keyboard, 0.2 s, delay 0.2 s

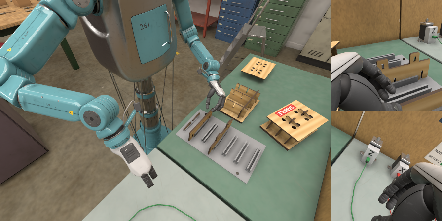R -65 470 186, 12 99 8, 56 0 -83, 23, tips 15 28 124, 21 65 126, 4 66 125. L 214 609 558, -39 76 -52, -72 11 69, 16, tips 16 -31 125, 21 -62 126, 4 -62 125. Base. Camera 1587, -2 74 67, 100 2 0

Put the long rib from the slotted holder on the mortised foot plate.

L> a17 r3 s20 i5 q1 l2 x1
